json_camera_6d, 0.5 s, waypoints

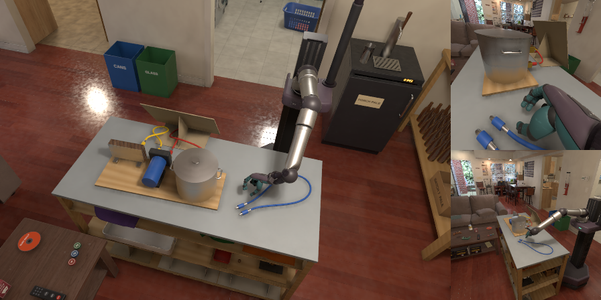R 119 207 1503, -46 77 43, -65 -63 43, 30, tips 15 24 125, 23 69 125, 6 69 125, -10 40 66, -21 39 60. Base. Camera 1325, 4 -66 -75
{"arm": {"position": [0.119, 0.207, 1.503], "rotation": [-0.602, 0.086, -0.794, -0.652, -0.627, 0.426], "gripper": 0.030, "thumb": [0.015, 0.024, 0.125], "index": [0.023, 0.069, 0.125], "middle": [0.006, 0.069, 0.125], "ring": [-0.010, 0.040, 0.066], "little": [-0.021, 0.039, 0.060]}, "base": [0.000, 0.000, 0.000]}

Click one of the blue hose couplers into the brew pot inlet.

{"arm": {"position": [0.119, 0.205, 1.503], "rotation": [-0.602, 0.087, -0.794, -0.652, -0.627, 0.426], "gripper": 0.030, "thumb": [0.015, 0.025, 0.125], "index": [0.023, 0.070, 0.125], "middle": [0.006, 0.069, 0.125], "ring": [-0.010, 0.040, 0.066], "little": [-0.021, 0.039, 0.059]}, "base": [0.048, -0.005, 0.006]}
